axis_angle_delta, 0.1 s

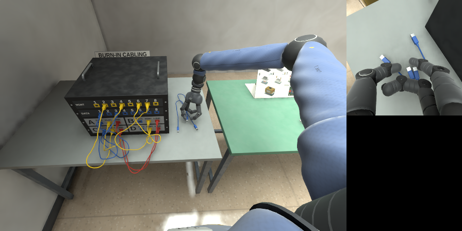R 759 -284 854, -30 26 -92, 70 71 -3, 0, tips 0 -18 169, 15 21 178, -15 -25 119. Base. Head -14 46. Camera 136 -26 1573, 67 -16 -73, -24 -97 0

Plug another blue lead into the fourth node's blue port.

position: 0.0 0.0 -0.7; rotation: -0.27 -0.80 0.54 0.1; thumb: 0.0 -0.1 0.0; index: 0.0 0.1 0.0; middle: 0.0 0.0 0.0
base: 0.0 0.0 0.0
head: 0.1 0.0
